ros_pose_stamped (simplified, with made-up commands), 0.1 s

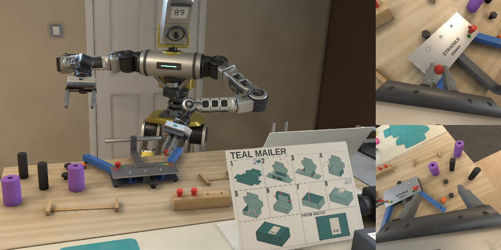R 474 -275 266, 65 17 -74, 26 -97 0, 92. L 445 85 97, 50 -30 -81, -51 -86 1, 20. Base. Camera 1948 465 670, -94 -19 -28, -20 98 4
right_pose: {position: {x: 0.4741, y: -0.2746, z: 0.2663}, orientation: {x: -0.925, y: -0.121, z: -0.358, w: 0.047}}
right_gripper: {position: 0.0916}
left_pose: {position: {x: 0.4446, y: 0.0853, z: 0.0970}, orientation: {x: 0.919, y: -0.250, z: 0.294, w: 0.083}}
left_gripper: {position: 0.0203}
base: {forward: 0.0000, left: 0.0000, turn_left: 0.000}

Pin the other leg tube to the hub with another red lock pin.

left_pose: {position: {x: 0.4464, y: 0.0839, z: 0.0920}, orientation: {x: 0.919, y: -0.250, z: 0.294, w: 0.083}}
left_gripper: {position: 0.0009}
